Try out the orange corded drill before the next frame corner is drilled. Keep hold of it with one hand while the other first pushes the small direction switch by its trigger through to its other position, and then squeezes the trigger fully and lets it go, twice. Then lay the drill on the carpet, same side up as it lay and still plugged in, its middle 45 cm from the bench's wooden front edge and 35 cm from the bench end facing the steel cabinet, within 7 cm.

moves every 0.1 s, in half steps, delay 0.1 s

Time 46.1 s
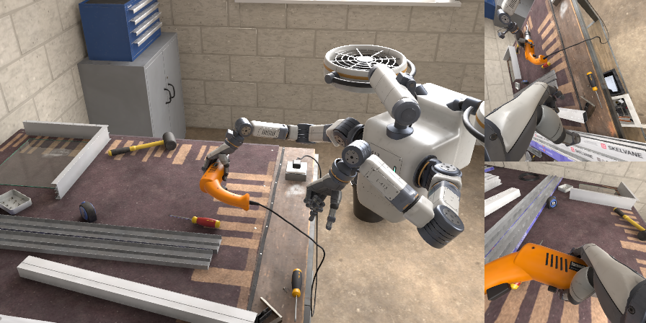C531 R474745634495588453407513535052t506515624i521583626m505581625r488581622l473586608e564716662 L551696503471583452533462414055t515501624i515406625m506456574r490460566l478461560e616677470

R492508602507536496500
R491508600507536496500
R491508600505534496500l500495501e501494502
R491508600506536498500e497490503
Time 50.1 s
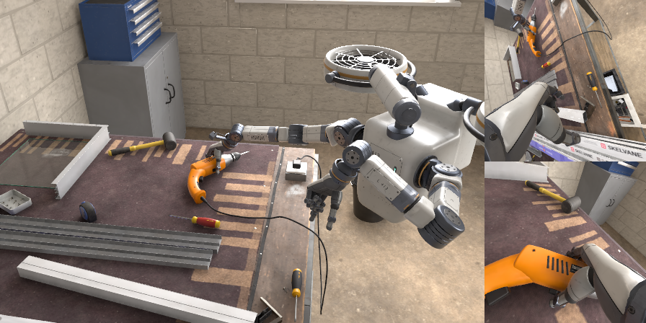C531 R467770692474594477451508587087t515496625i521597626m504598625r488598621l472598605e556714658 L551696503471583452533462414055t515501624i515406625m506456574r490460566l478461560e616677470

R503480501
R503462501t500502500m500499500
R503448501t500507501i499498500m500498500
R503440501t500499499i500502499m501500500
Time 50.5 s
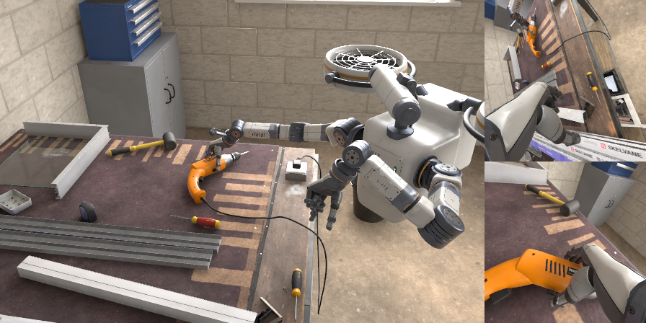C531 R468762692474594477451508587083t515498625i521596626m504597625r488598621l473596606e558712661 L551696503471583452533462414055t515501624i515406625m506456574r490460566l478461560e616677470

R504436501t500498499i500501499m500501500
R508432497
R510424492e513480515
R513418489
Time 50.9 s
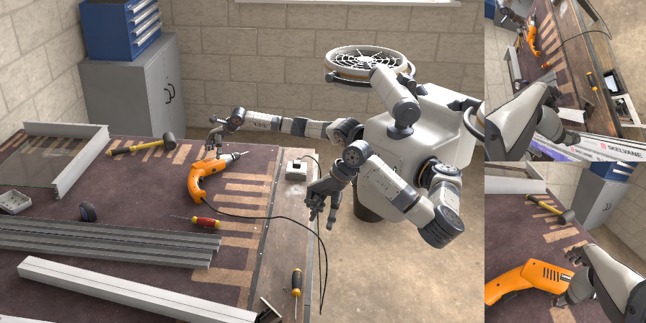C531 R469747692474594477451507587086t515497624i521597625m504597625r488598621l473596606e560708664 L551696503471583452533462414055t515501624i515406625m506456574r490460566l478461560e616677470

R514412485
R514414485498500501500
R513424487
R511442490
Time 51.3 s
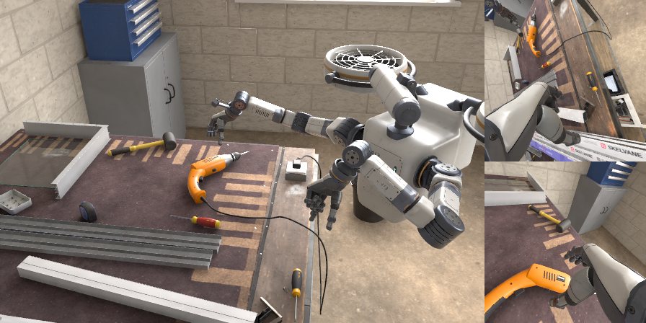C531 R473728689473594477452508587086t515497624i521597625m504597625r488598621l473596606e560705665 L551696503471583452533462414055t515501624i515406625m506456574r490460566l478461560e616677470

R506458494
R503476497
R501490497
hold
